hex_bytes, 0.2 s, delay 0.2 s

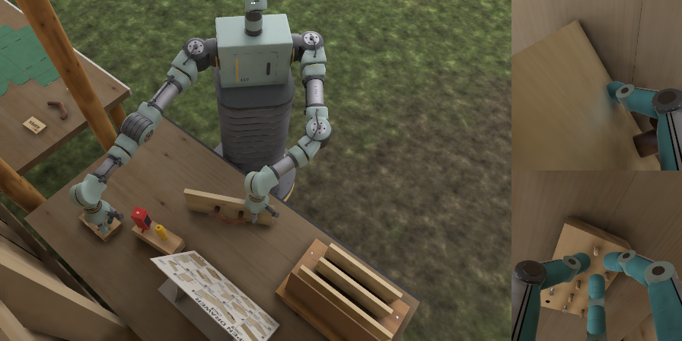R -548 1308 545, -4 100 -3, -69 -5 -72, 16, tips 0 -16 146, 14 8 146, -14 8 146. L 28 1321 603, -1 100 -1, -19 -1 -98, 11, tips 0 19 145, 4 -9 140, -5 -9 141. Base. Camera 2141, 2 86 52, 100 -2 0

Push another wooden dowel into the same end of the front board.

80D7F48017B4814805E1E800800800800800800800800800800800800800800800B3D800800800800800800800800800800800800
